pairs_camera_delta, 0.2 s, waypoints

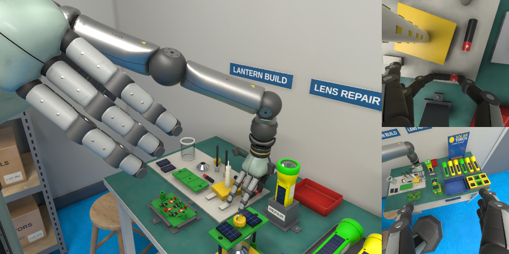R -72 -15 290, 60 51 61, 48 38 -79, 126, tips 0 -75 145, 23 74 147, 0 74 147, -23 74 147. L 201 210 898, -3 90 44, 75 -27 60, 46, tips 0 33 145, 23 -89 139, 0 -30 146, -23 -89 139. Base. Camera 587, -2 -91 -41

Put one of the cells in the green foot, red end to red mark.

R: position x=+0 y=+0 z=+0 rotation rx=-0.1 ry=+0.0 rz=+0.0 | L: position x=-4 y=-4 z=-2 grip=-15 thumb thumb_x=+0 thumb_y=-7 thumb_z=-1 index index_x=+0 index_y=+3 index_z=+1 middle middle_x=+0 middle_y=+8 middle_z=-1 ring ring_x=+0 ring_y=+5 ring_z=+3 | base forward=+0 left=+0 turn_left=-0.1
